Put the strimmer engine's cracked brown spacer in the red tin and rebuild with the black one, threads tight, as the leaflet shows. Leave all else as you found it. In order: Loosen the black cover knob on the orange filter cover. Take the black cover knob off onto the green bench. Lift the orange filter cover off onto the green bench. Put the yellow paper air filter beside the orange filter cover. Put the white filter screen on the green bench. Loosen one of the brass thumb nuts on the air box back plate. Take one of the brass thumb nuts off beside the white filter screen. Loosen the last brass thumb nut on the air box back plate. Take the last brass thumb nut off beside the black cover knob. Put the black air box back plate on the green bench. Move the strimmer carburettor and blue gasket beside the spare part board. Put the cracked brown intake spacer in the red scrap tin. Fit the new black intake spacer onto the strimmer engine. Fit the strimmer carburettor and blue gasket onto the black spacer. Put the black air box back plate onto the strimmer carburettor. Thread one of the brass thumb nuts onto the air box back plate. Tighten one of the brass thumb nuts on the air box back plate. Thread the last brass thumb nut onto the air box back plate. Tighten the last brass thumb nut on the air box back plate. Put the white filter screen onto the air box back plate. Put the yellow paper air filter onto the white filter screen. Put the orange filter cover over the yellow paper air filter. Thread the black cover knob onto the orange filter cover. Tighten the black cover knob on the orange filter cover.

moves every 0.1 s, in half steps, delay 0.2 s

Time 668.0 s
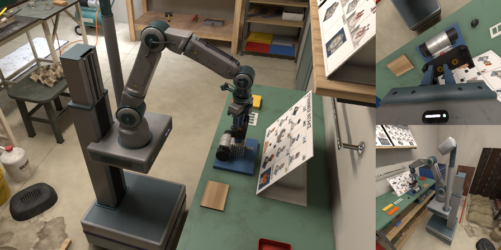C540 R547702491500600500556500583025e468615516

R500500498500382500500
R500500500500382500500
R500500500500380500500
R500500500500380500500
R500500500500382500500
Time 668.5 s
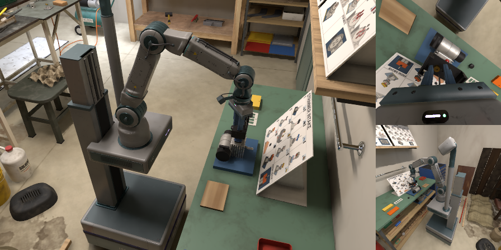C540 R547702491500600500453500588025e467615513

R500500500500382498500
R498500498500382498500
R498500498500382500500
R500500500500380500500
R500500500500380500500
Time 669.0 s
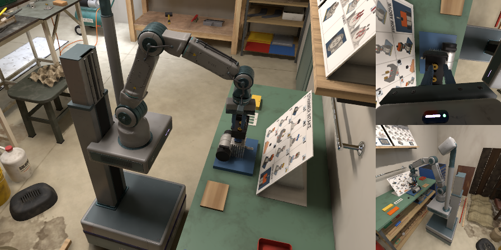C540 R547702490500600500400500499025e466615510

R500500500500382500500
R504504500500396500500
R508514498500422498500
R510522496500442500500
R508520496500456500500e512508480
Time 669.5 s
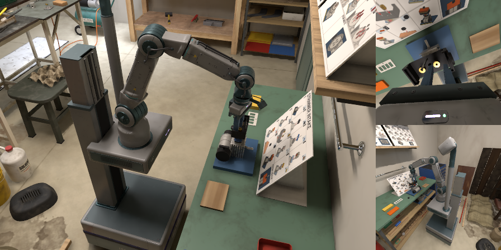C540 R548703490500600500449500414025e466616507

R506510498500476500500e504504482
hold
hold
hold
R500500500500500500483
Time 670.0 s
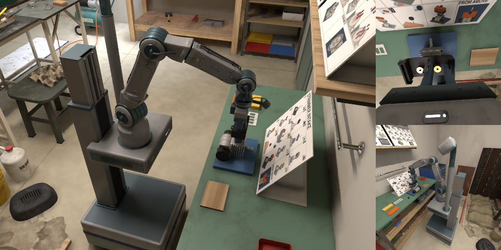C540 R549706490500600500472500404025e468617503

hold
hold
hold
R500500498500512500500
R500500498500544500500
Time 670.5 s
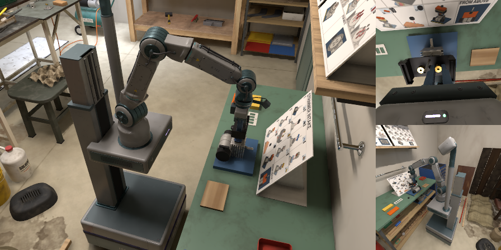C540 R549706490500600500473500404015e468617503

R500500498500576500500
R500500498500602500500
R500500496500614500500
R498500496500618500500
R498500496500620500500
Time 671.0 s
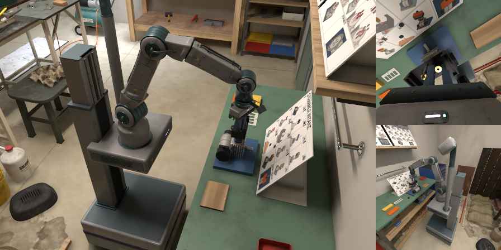C540 R549706490500600500423500436015e468617505

R498500496500620500500
R498500496500620502500
R498500496500620502500
R496500496500620502500
R496500496500620502500
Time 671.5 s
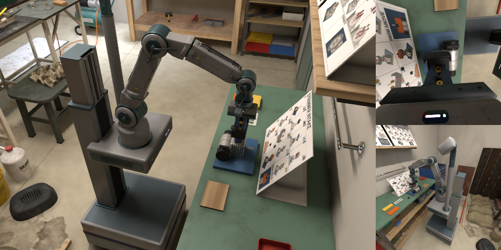C540 R550706490500600500407500538015e469616509

R496500496500620502500
R496500496500620502500
R496500498502620502500
R496500498502620502500
R496500498502620502500
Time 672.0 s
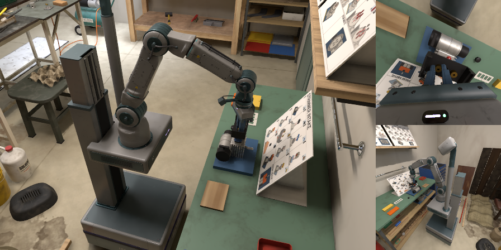C540 R550706490501600500490500600015e470616512

R496500498502620502500
R496500498502620502500
R496500500502620502500
R496500500500620502500
R496500500500618502500
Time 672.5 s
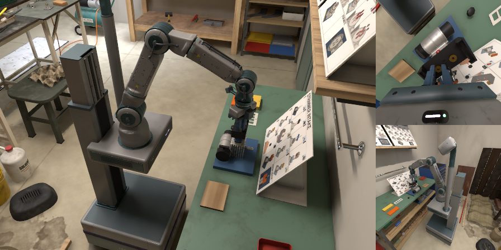C540 R550706490501600500584500555015e471616516

R496500500502618502500
R498500500502620502500
R498500500500620502500
R498500500500620502500e508504524
R498500500500618502500
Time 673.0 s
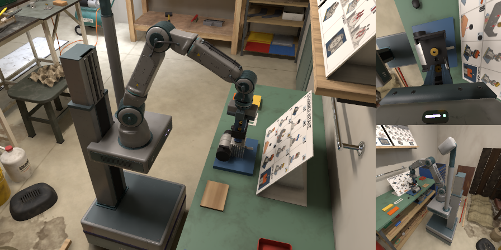C540 R549706490500600500587500451015e472617519

R500500500500618502500
R500500500500616502500
R500500500500612502500
R500502500502604502500e515510532
R500502498502580502500e529520563
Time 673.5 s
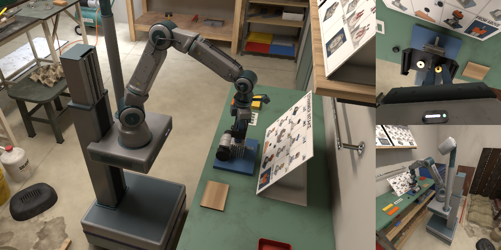C540 R549706490500600500499500400015e474618525

R500504498500556502500e540534587
R500504498500544500500e548546595
R500502498498538500500e550554591
R500502498498524500500e535540559
hold
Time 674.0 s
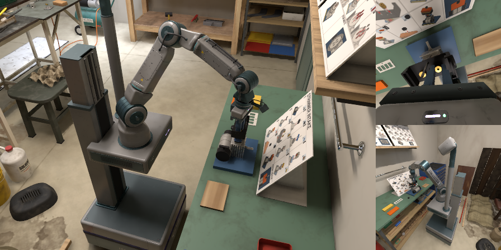C540 R549706490500600501443501418016e481624541

hold
hold
R500502498500502500510
R500502498500502500505
hold
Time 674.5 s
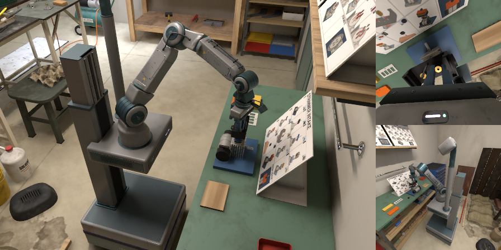C540 R549706490500600500437500422019e485629549

hold
R500488498
R500470498e498500504
R498448500e496500508
R500428502e496500508
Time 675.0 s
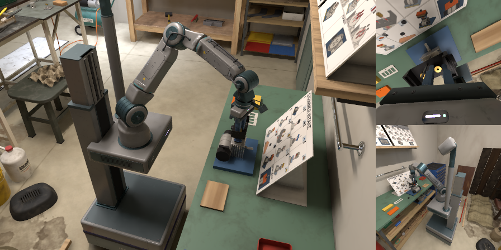C540 R549704490500600500437500423021e485629549

R506424514500492500500e498504514
R515436536500478500500e504512526
R529458567500462500500e507522540
R538480591500448500500e501518538
R544496605500440500500e491508530
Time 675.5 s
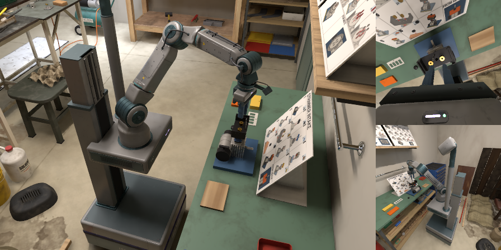C540 R551688495500600500445500416021e485630552

R544502609500436500500e490504522
R542514605500434500500e496506520
R542532601502434500500e502512520
R540550597502434500500
R536566589500436500500
